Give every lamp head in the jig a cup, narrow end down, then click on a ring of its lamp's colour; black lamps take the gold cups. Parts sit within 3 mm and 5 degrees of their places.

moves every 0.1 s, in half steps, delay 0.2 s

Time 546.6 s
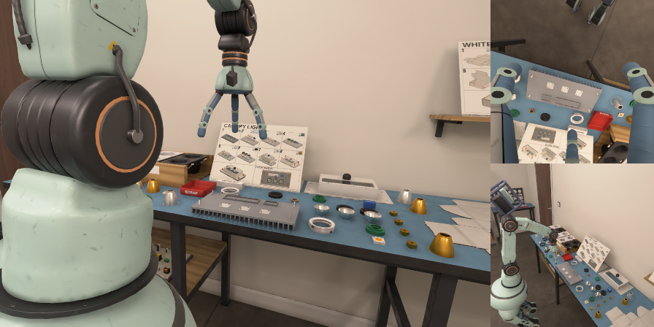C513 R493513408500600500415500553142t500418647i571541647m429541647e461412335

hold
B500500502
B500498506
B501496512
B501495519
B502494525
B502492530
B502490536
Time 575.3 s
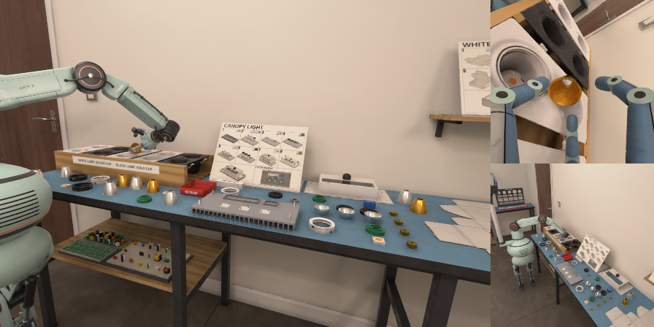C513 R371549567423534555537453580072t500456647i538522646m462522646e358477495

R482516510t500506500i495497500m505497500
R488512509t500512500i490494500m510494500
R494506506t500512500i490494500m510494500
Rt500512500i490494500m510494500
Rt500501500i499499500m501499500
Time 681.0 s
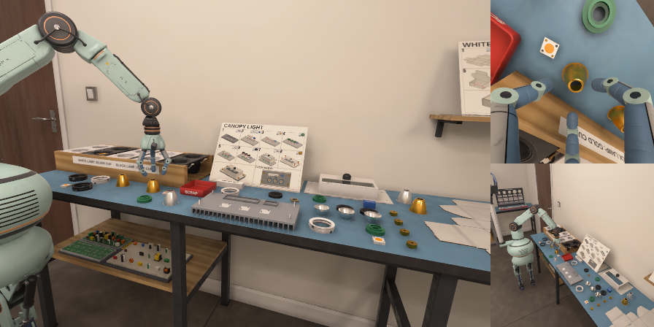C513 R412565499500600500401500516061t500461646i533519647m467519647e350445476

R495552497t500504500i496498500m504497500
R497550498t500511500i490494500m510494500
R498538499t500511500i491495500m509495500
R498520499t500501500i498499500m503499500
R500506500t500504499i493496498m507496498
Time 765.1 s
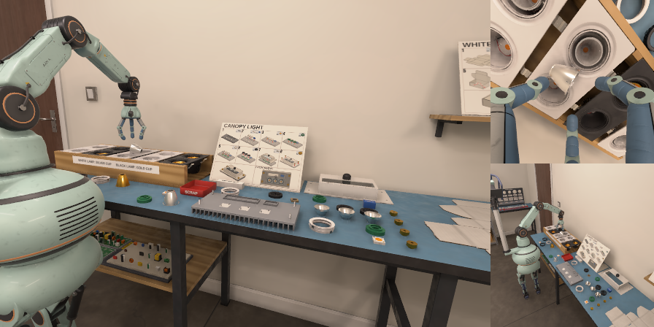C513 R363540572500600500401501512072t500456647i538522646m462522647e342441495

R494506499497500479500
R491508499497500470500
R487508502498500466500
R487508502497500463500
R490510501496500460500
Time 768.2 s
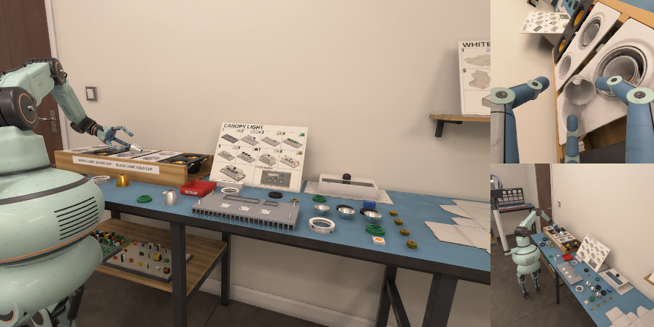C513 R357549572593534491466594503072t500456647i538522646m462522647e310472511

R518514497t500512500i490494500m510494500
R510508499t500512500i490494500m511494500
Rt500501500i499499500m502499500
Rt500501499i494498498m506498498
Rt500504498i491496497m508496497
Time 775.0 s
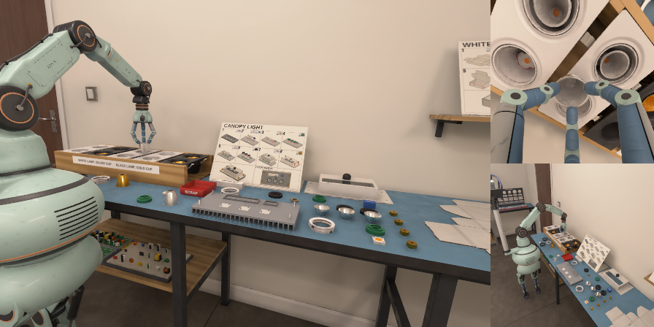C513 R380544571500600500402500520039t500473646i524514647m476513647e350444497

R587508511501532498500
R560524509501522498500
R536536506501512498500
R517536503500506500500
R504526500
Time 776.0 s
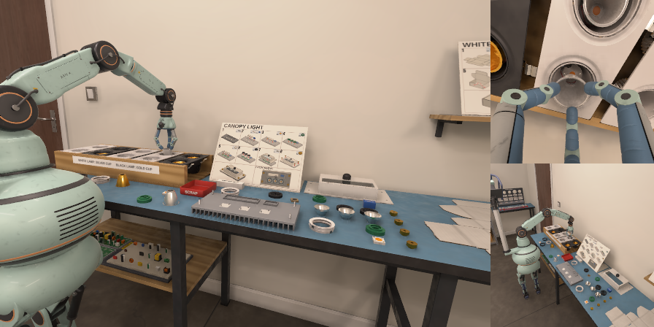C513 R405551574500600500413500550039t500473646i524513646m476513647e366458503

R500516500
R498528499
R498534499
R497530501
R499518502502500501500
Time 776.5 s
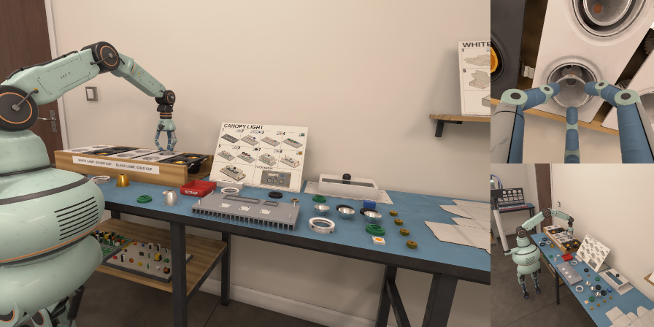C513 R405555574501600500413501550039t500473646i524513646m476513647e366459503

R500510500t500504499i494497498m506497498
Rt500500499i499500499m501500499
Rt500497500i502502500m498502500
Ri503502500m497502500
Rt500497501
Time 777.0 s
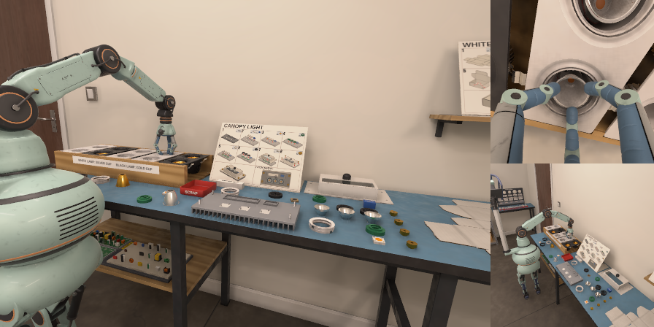C513 R405560574500600500413500550039t500473646i524513646m476513646e366461504

Rt500499501m496502501
Rm496502501
R500498500m496503501
R500490500
R500482500t500495500i505503501m491505501
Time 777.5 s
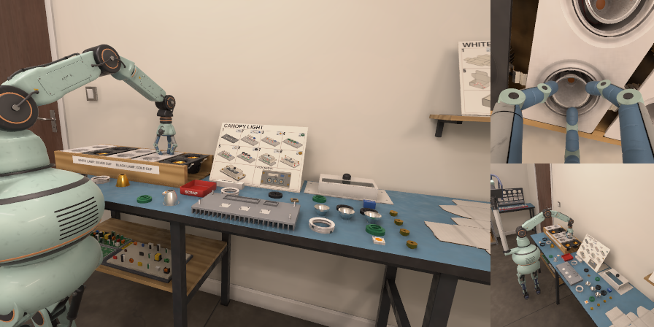C513 R405559574500600500413500550043t500469647i526515646m476514646e366461504

R500474500i505503500m494503500
R500472500m497501500
R500482500
hold
Rm501500500
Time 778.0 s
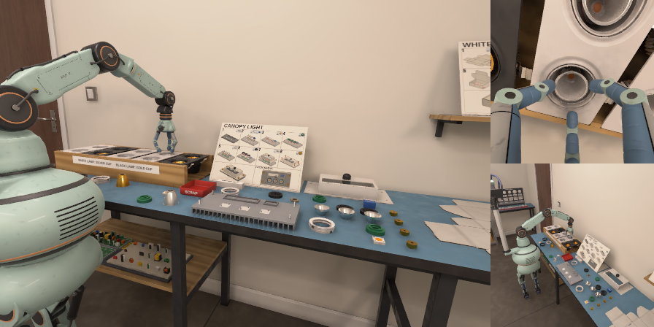C513 R405554574500600500413500550056t500465647i531518647m468518647e366458503

hold
R501500498t500496500i503502500m498501500
R503498488
R508496472i502501500m498501500
R518494445500498500500
R525494417500496500500
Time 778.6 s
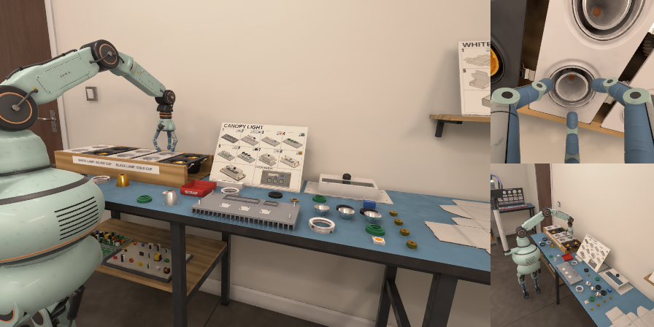C513 R405553572500600500413500550061t500461647i533519646m467519647e366457502

R531494401500496500500
R533496398497496501500
R535496394497494501500
R533496393
R533496393500496500500
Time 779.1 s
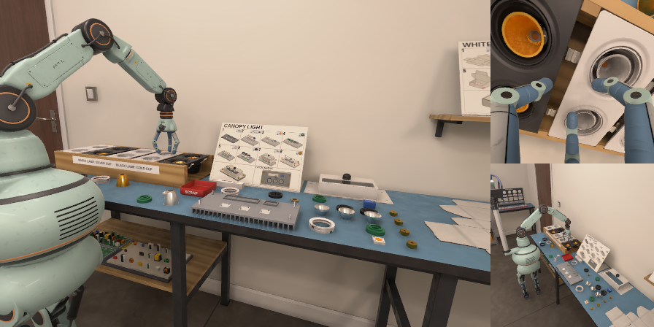C513 R413552548500600500412500547062t500461647i534519646m467519647e367444491

R532496395498496499500
R532496395498496499500
R533496393498496499500
R535496394497496501500
R534496396497494501500
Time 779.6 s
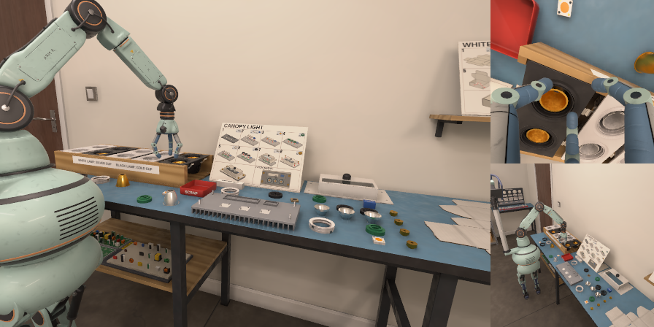C513 R422551519500600501410500543062t500461647i534519646m467519647e370433477

R534498396
R533496393500496500500
R532496395500496500500
R534498396498496499500
R531506404498496499500
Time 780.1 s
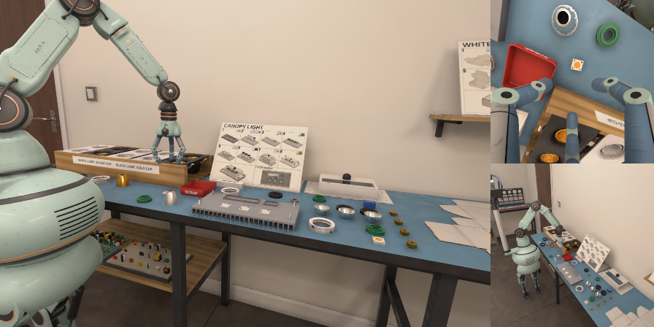C513 R431550489499600501408499539062t500461647i534519646m467519647e375427463

R527518415498496499500
R520544442498494499500
R511564467
R505558489498498499500
R501542498498498499500
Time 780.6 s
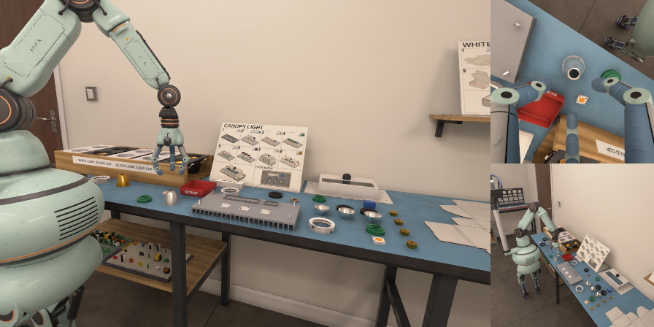C513 R438556468500600501406500535062t500461647i534519646m467519647e382427452

R500522500
hold
hold
hold
R497508501
R496518500t500501500m501500500
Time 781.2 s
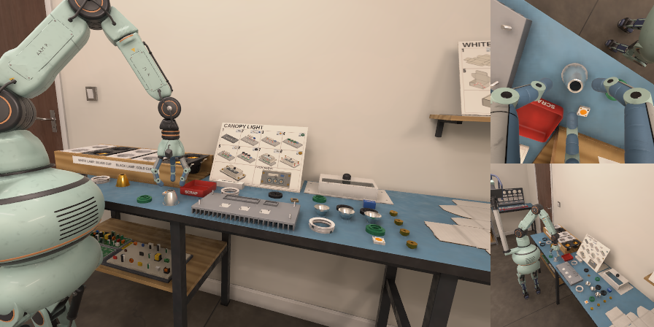C513 R439564467500600500406500534062t500461647i534519646m467519647e388431454

R495532497t500505499i495497499m505497499
R495544497t500503500i497499500m502499500
R497548498t500504499i496498499m504497499
R498542499t500504500i497498501m504498500
R500530500t500506500i496497501m504498500
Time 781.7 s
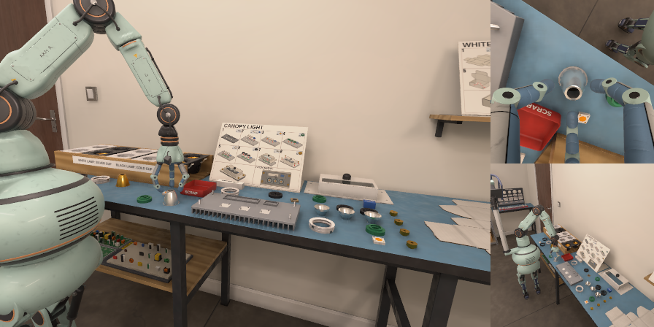C513 R438571466500600500406500534056t500464647i531518646m469518646e392434456

R500518500t500504499i496498499m504498499
Rt500504500i496498500m503498500
R500502500t500504500i496498500m503498500
Rm503498501
Rt500499500i501500500m500500501
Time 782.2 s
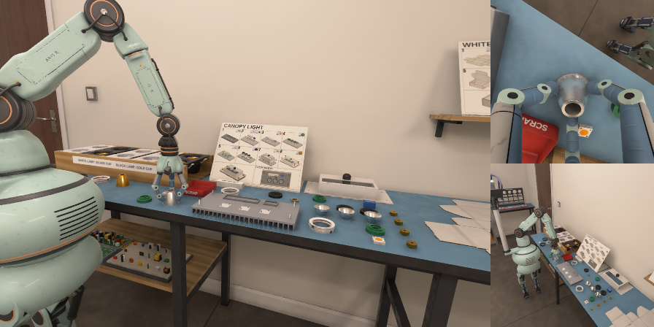C513 R437578466500600500406500534044t500470646i526515646m474515646e396439457

Rt500502499i496498499m503498499
Rt500506498i492495497m507496497
Rm508496497
Rt500507498i492495497m508496497
Rt500506498
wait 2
R500490500
R500476500
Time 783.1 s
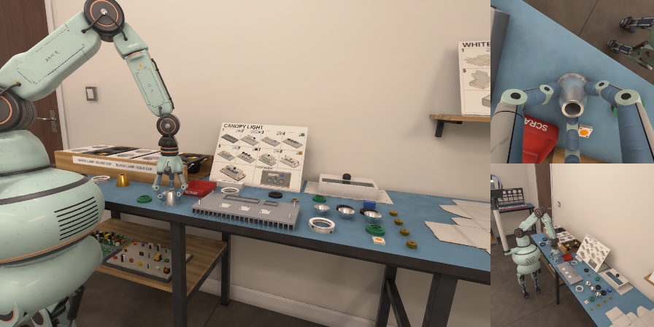C513 R437578466500600500406500534038t500473646i524513646m477514646e396439457

R498450499499500494500
R497428501496500488500
R495412504493500481500
R488412512491500480500
R477430530492500479500
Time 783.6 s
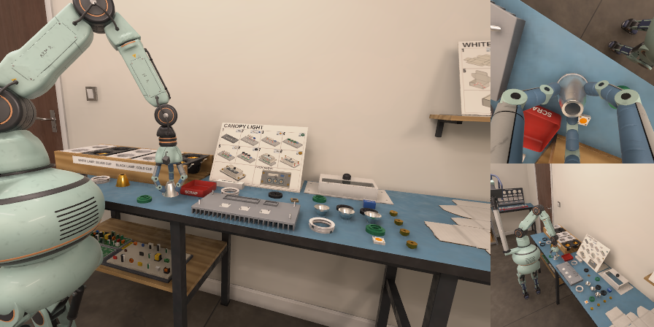C513 R437568466505600498406505534038t500473646i523513646m477514646e388432455

R462454550490500478500
R450474570490500478500
R441488584491500476500
R436494588491500476500
R436494588493502477500
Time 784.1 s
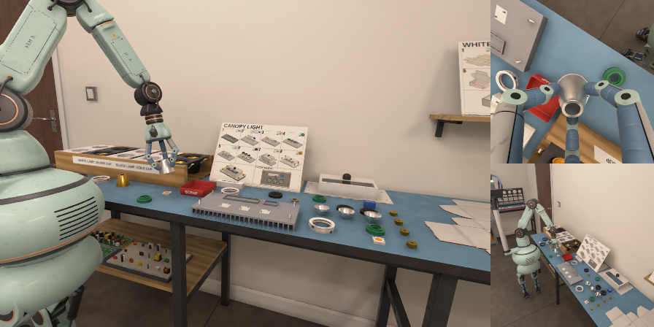C513 R430551477525596491409527532038t500473646i523513646m477514646e366422459

R437494586493502477500i492497498m506495498
R437494586493500477500
R436494588493500477500
R437494586492500479500
R439494587492500479500
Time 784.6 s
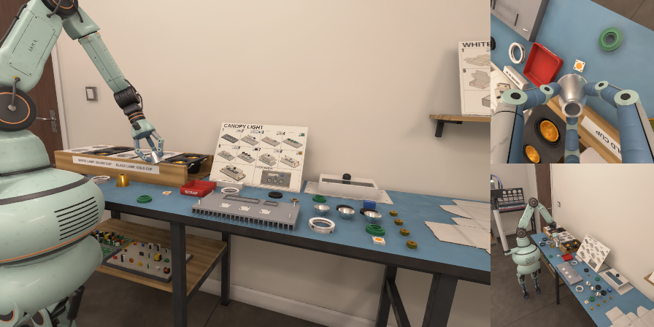C513 R413549501547587483418550529038t500473646i523514646m476513646e350424472

R439494587493500477500i494496497m508497497
R437494586493500477500
R437496586492500479500
R439496587490500478500
R438496589491500476500
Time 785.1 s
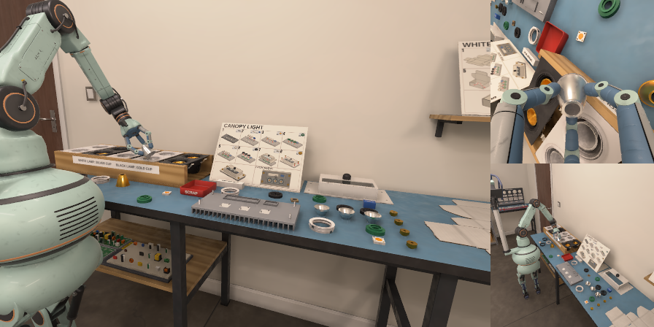C513 R396546525564573477431568525038t500473646i523514646m476513646e337433487

R436496588493500477500
R437494586493500477500
R438494589491498476500
R438496589491498476500
R440498585491500476500
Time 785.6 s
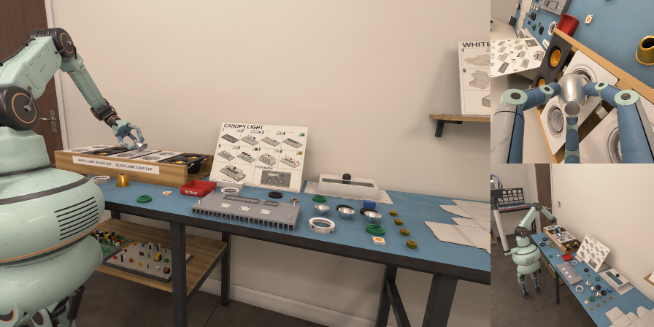C513 R379544549578555471448583519038t500473646i523514646m476513646e325451503

R444504583491500476500
R457518565494498480500
R471528543495498485500
R486532522496498488500
R497532508
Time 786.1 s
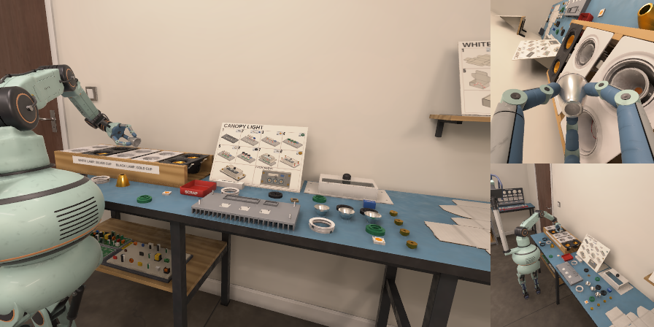C513 R363545571588535468467594512038t500473646i523513646m476513646e317480515

R502524501
R500512500
hold
hold
hold
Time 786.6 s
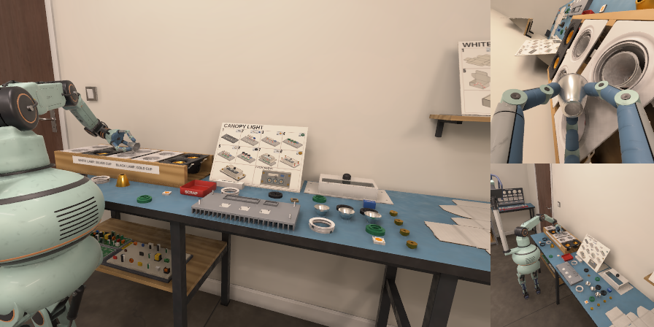C513 R361551573590529468472596510038t500473646i523513646m476513646e316492517

Rt500503499i497498499m503498499
Rt500501500i499500500m501500500
Rt500498500i502501500m498501500
Rt500496500i504502500m497502500
Rt500493500i506503500m494503500
Rt500494500i506503500m495503500
Ri504502500
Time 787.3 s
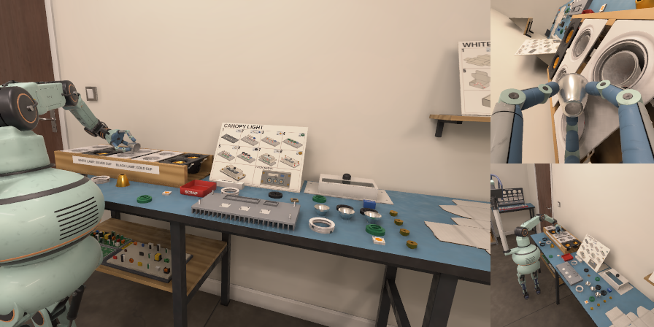C513 R361551573590530468472596510044t500470646i526515646m474515646e316492517

hold
R497498501t500491500i508505500m492505500
R492492502
R488486504504504505500
R488482504509506512500i503501500
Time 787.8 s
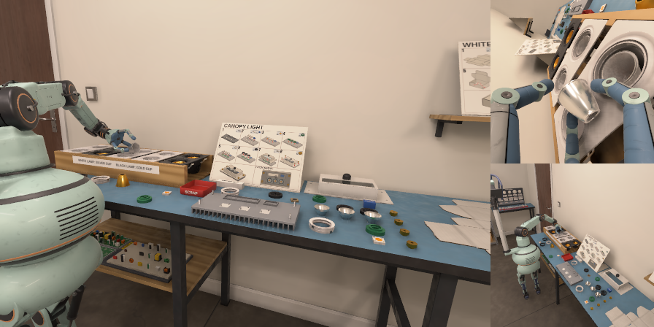C513 R361551574590530468472596510063t500461646i534520646m466520646e316492517

R493486503512508519500
R503492499516512524500
R510494499520514529500
R511496497520514531500
R512496496520514531500
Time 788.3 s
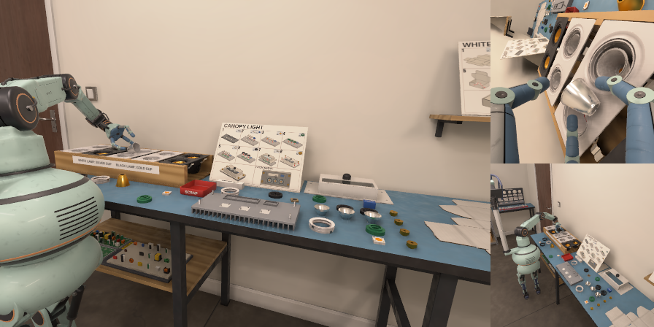C513 R359548574581547465459588523071t500457646i538522646m462522646e317485517

R512496496520514531500
R512496496519516530500
R511496497519516530500
R511498497520514531500
R510498495520514531500
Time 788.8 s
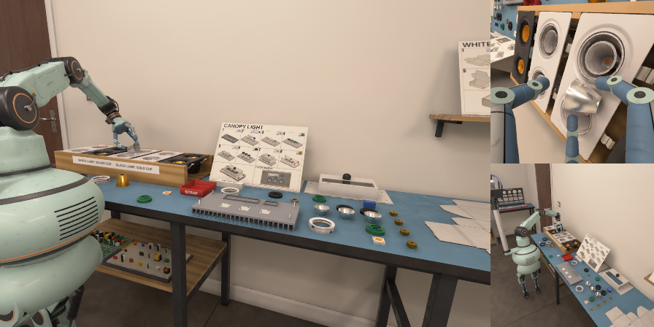C513 R362548573559574467441567545071t500457646i538522646m462522646e325470513

R510496495522514530500
R512498496520514529500
R512498496519514530500
R512498496520514531500
R512498496520514531500
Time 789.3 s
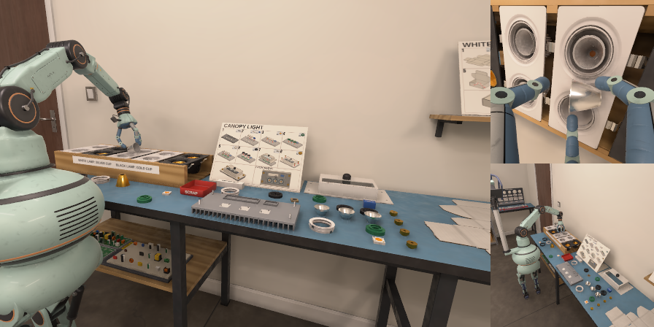C513 R364548572531592477433538564071t500457646i538522646m462522646e334457507

R510498495519514530500
R512498496516514531500
R512500496513514532500
R512500496512514533500
R512500496508514536500
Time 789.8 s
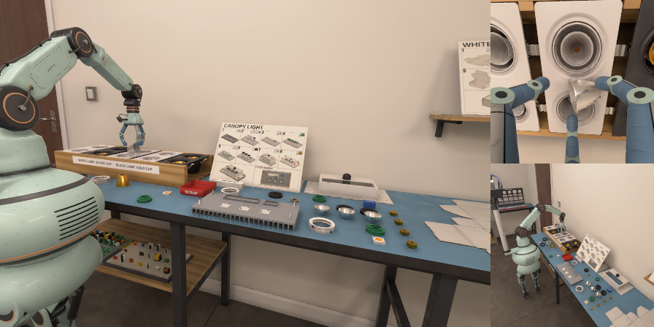C513 R366548572501600492436507577071t500457646i538522646m462522646e343448501

R513500498506514536500
R513500498503514537500
R512500496504514535500
R512500496506514536500
R512502496505514538500
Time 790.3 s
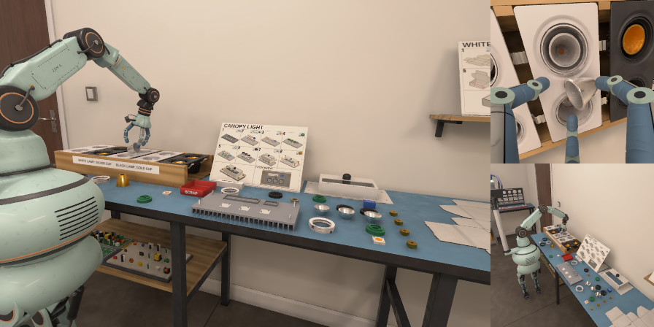C513 R368548571468595500449482584071t500457646i538522646m462522646e355449500

R512502496504514535500
R512502496504514535500
R512502496506514536500
R512502496506514536500
R512502496506514536500
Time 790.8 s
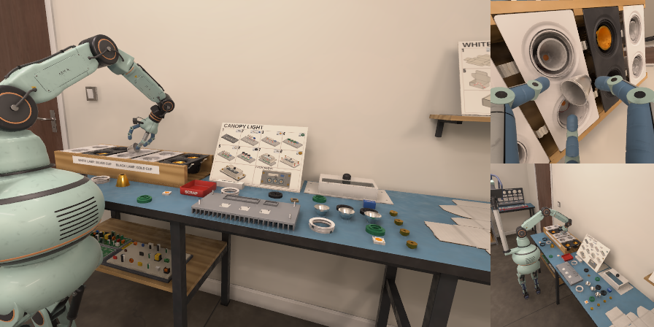C513 R371548570439578511470465589071t500457646i538522646m462522646e367454500

R511502497504514535500
R512504496503514537500
R512504496506514536500
R509504496507514535500
R508502495503512530500
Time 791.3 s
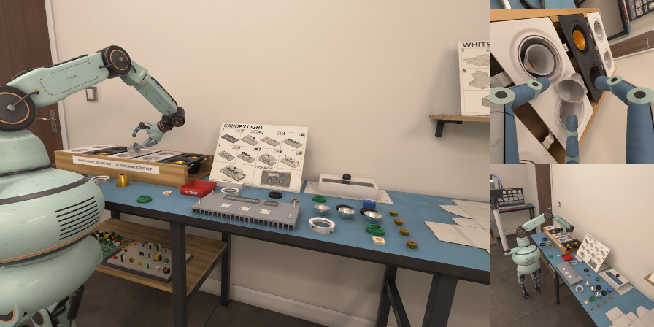C513 R373548569418553523496455589071t500457646i538522646m462522646e378462500

R505502496502508523500
R504502498502504513500
R503500499501502506500
hold
hold
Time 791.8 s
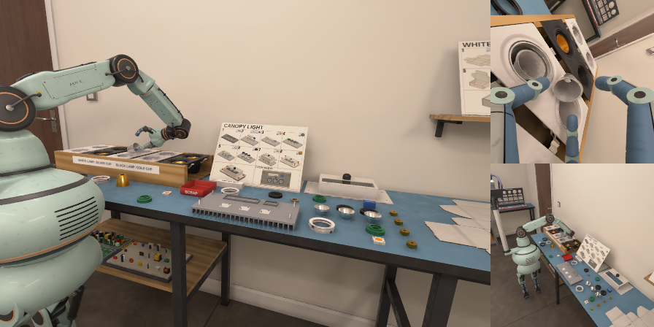C513 R375548569411534531513453587071t500457646i538522646m462522646e384470500

R492506505500498500500
R488510509500494500500
R480516513500492500500
R474522519500490500500
R473522516498490499500
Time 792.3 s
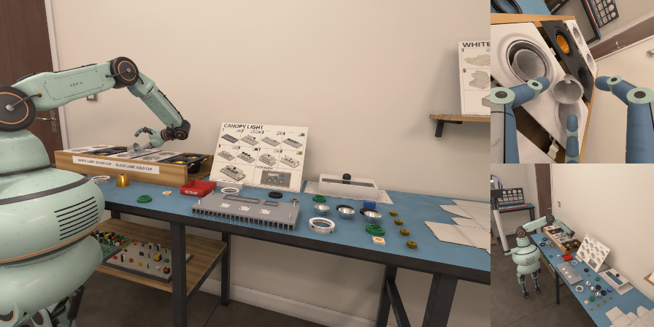C513 R373549570411534529511453588071t500457646i538522646m462522646e384471501

R477518511t500505500i495497500m505497500
R482512506500498500500t500511500i490494500m510494500
R490506501t500511500i490494500m510494500
R497502501t500511500i490494500m510494500
Rt500502500i499500500m502499500
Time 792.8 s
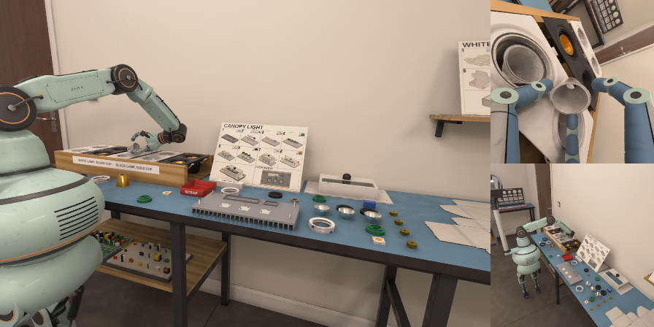C513 R367554573409534524505453588057t500464646i532518647m468518646e381477505

Rt500502499i497499499m504496498
R500500500t500504498i494497497m507494497
Rt500505498
Rt500507498i493496498m508494497
R500500500501500498500i494497499
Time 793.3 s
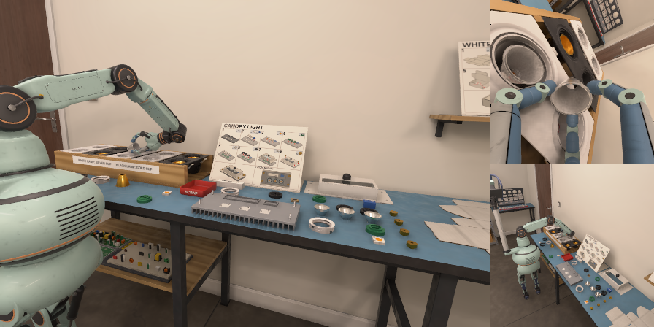C513 R366554573409534524506453588049t500467646i527515646m471517646e381477505

R500496500499500494500
R498488499497500489500
R497482501495500481500
R494478501492500471500
R493478500491500466500
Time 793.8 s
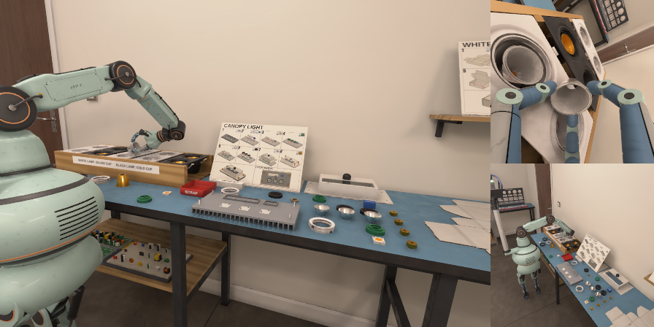C513 R366552573411540523503454589048t500468646i526515646m472516646e380474504

R491480499490500463500
R491484499491500461500
R492486502491500461500
R491486504488500462500
R490488501488500462500
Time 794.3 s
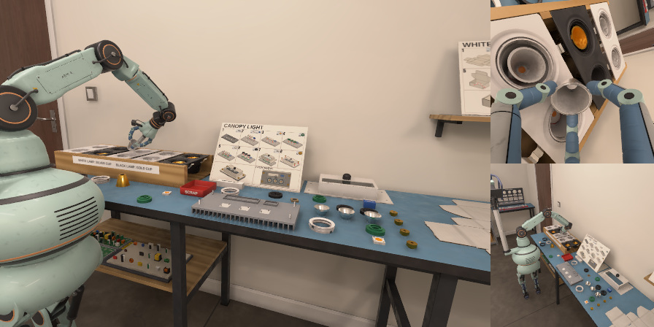C513 R365548573429568519489463592047t500468646i526515646m472516646e370458501

R489490503491500461500
R487494502490500463500
R487500502490500463500
R486502503490500463500
R486502503490500463500i495496498m507494498
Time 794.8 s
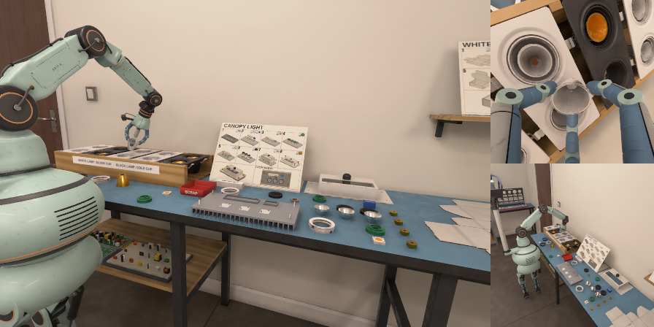C513 R363546573458590512479478595047t500468646i526515646m472516646e357447498

R487502502490500463500
R487502502490500463500
R487502502491500466500
R490500501494500475500
R494500501495500485500
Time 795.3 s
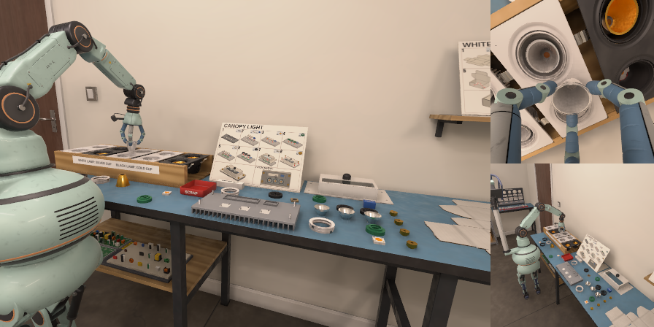C513 R360547574490599503474495597047t500468646i526515646m472516646e345444498

R499500502497500493500
R500500500499500497500
hold
R500500500
hold
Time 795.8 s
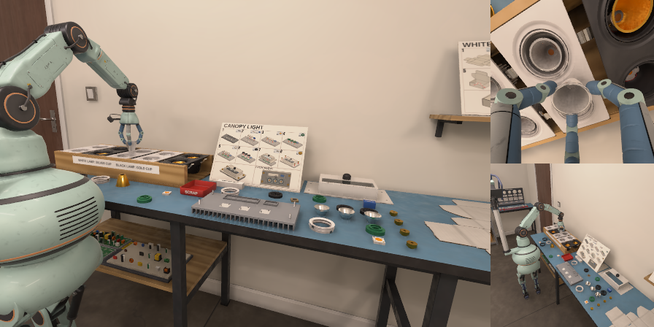C513 R360547574500600500474500597047t500468646i526515646m472516646e341444498

R500504500
R500508500
R500508500
R500506500t500505499i496497499m505496499
R500504500t500502500i499499500m502499500
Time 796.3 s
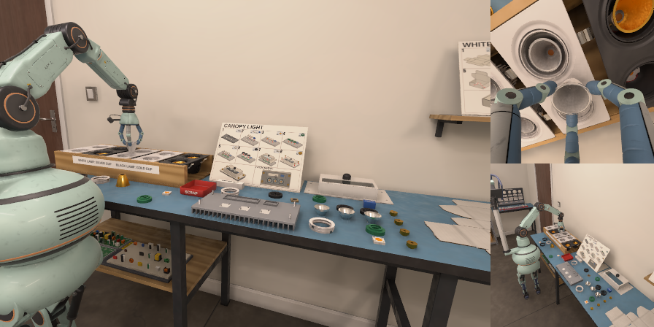C513 R360548574500600500474500597047t500468646i526515646m472516646e341445499

Rt500499500i501501500m499500500
Rt500497500i503502500m497501500
Rt500496500i504502500m496502500
hold
Ri503502500
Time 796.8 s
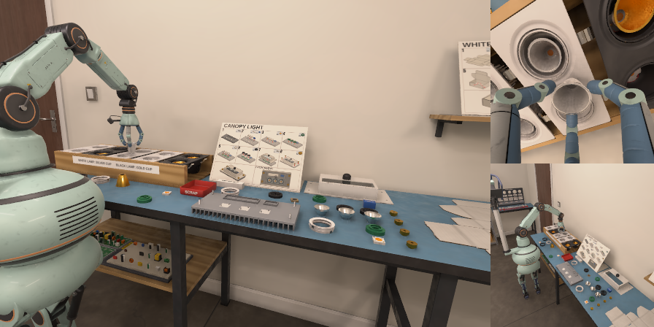C513 R360549574500600500474500597052t500465646i529516646m470517646e341445499

Rt500499500i503502500
Rt500499500m499501500
R500496500t500499500
R500492500t500499500
R503490499
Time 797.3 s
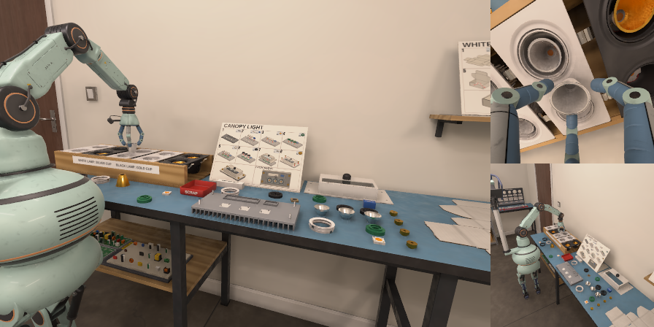C513 R360549574500600500474500597059t500463646i533518646m467519646e341445499

R503490499
Ri500501500
R500498500
Rt500505500i495498500m505498500
Rt500512500i490494500m510495500
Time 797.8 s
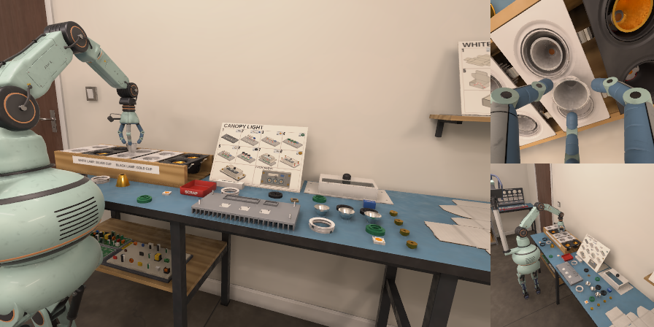C513 R360546574500600500474500597060t500462646i533519646m467519646e341444498

Ri490494500m510494500
Rt500499500i500499500m501499500
Rt500503498i495497498m506496498
Rt500508498i491495497m510494497
hold
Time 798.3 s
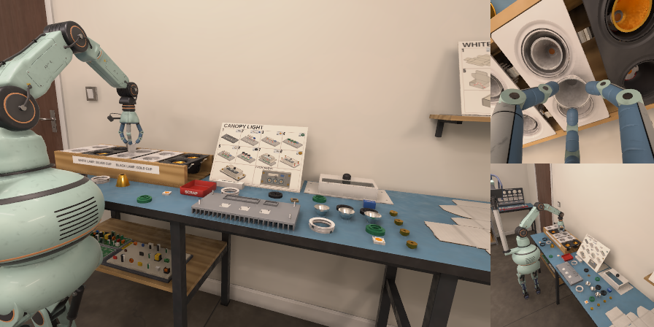C513 R360546574500600500474500597045t500470646i526515646m474515647e341444498

hold
hold
hold
R502498504499498502500
R505494508499492502500
